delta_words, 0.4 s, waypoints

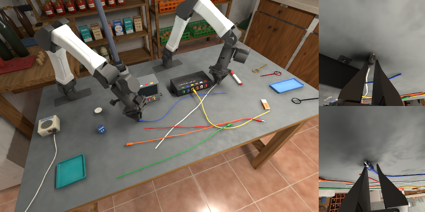R -133 583 465, 50 85 -18, 33 0 94, 19. L 292 585 703, -24 94 -25, 71 -1 -71, 15. Camera 599, -4 73 68, 100 6 0

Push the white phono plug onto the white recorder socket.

R left 1 up 4 tipaway 0 L up 3 ccw 1 tipright 1 close 15
